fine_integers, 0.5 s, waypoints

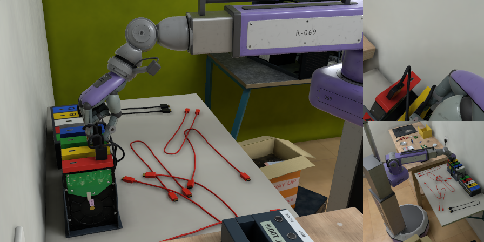R 652 -228 187, 2 10 -99, 100 -9 1, 0, tips 23 43 119, 14 74 123, 7 32 70, -8 29 63, -17 31 56. Base. Camera 971 518 604, -52 -74 -43, -82 57 2
65216,-22768,18695,-22756,-20707,-1341,0,2327,4282,11895,1409,7391,12311,664,3217,7009,-765,2902,6345,-1718,3093,5637,0,0,0

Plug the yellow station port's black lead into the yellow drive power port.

64864,-22701,17756,-22632,-20744,-1035,0,2054,6989,10190,2326,2683,10608,651,3216,7021,-861,2922,6341,-1679,3103,5750,-9,-6,-1
